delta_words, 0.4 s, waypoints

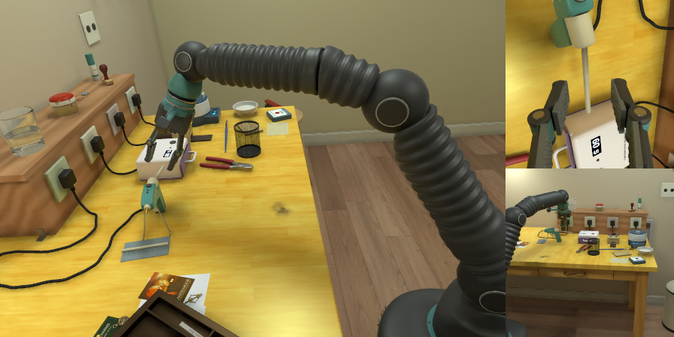R -241 373 678, -46 88 -8, -89 -46 8, 40. Camera 489, -4 52 85, 100 8 0

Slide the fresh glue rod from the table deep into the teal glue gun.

R right 1 up 1 near 4 tipaway 4 ccw 8 tipleft 3
